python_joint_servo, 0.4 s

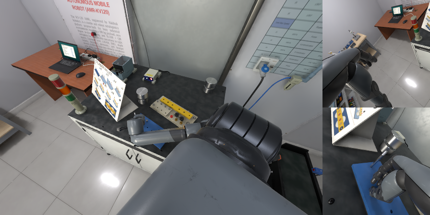R joints 4 37 -44 100 -10 -79 98, 489 -256 54, 3 -1 -100, 70 -71 3, 11, tips 16 32 124, 24 58 125, 6 62 124, -13 42 57. L joints -1 93 49 120 98 -98 32, 429 392 634, 0 0 -100, -100 0 0, 96, tips 17 13 122, 29 -106 123, 6 -107 125, -18 -107 121. Torso joints 886. Base. Head -47 51. Camera 102 -55 755, 43 -46 -78, -73 -68 0
right.servo_j([0.074, 0.643, -0.777, 1.753, -0.175, -1.380, 1.707])
right.gripper.move(0.011)
right.move_thumb(0.016, 0.032, 0.124)
right.move_index(0.024, 0.058, 0.125)
right.move_middle(0.006, 0.062, 0.124)
right.move_ring(-0.013, 0.042, 0.057)
left.servo_j([-0.012, 1.625, 0.847, 2.088, 1.704, -1.712, 0.561])
left.gripper.move(0.096)
left.move_thumb(0.017, 0.013, 0.122)
left.move_index(0.029, -0.106, 0.123)
left.move_middle(0.006, -0.107, 0.125)
left.move_ring(-0.018, -0.107, 0.121)
torso.move(0.886)
base.move(0.000, 0.000, 0.000)
head.move(-0.820, 0.891)

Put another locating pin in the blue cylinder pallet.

right.servo_j([0.084, 0.770, -0.684, 1.762, -0.045, -1.298, 1.617])
right.gripper.move(0.032)
right.move_thumb(0.017, 0.022, 0.124)
right.move_index(0.026, 0.071, 0.124)
right.move_middle(0.006, 0.072, 0.124)
right.move_ring(-0.013, 0.041, 0.065)
left.servo_j([-0.013, 1.625, 0.846, 2.089, 1.704, -1.711, 0.562])
head.move(-0.821, 0.889)
